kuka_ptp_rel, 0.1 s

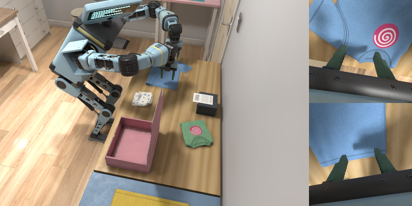R joints 142 24 -106 86 -74 83 -31, 574 -117 846, 0 -1 -100, 100 0 0, 61. L joints 137 26 -98 86 -80 88 -32, 578 126 846, 0 0 -100, -100 1 0, 61. Torso joints 265. Base. Camera 670 -1309 1813, -10 69 -71, 98 18 4

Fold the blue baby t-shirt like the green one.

R: PTP_REL {A1 -0.36, A2 -0.18, A3 -0.13, A4 -0.58, A5 -0.14, A6 -0.17, A7 -0.39}
L: PTP_REL {A1 -0.54, A2 -0.30, A3 0.18, A4 -0.83, A5 -0.25, A6 0.16, A7 -0.52}
